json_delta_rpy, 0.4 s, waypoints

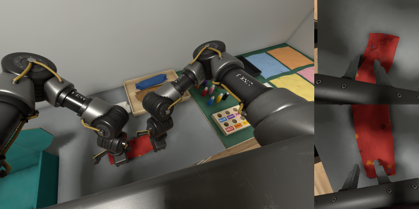R 318 -48 47, -2 15 -99, 99 13 0, 36. L 302 98 47, 0 5 -100, 99 13 0, 36. Base. Head -14 55. Camera 120 -18 674, 56 -14 -82, -24 -97 0

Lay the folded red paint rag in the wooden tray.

{"right": {"position": {"x": -2.5, "y": -1.1, "z": -30.2}, "rotation": {"roll": -0.4, "pitch": -0.4, "yaw": 0.4}}, "left": {"position": {"x": -0.2, "y": -8.6, "z": -30.9}, "rotation": {"roll": -1.9, "pitch": -0.1, "yaw": 0.8}}, "base": {"forward": 0.2, "left": 0.0, "turn_left": 0.0}}
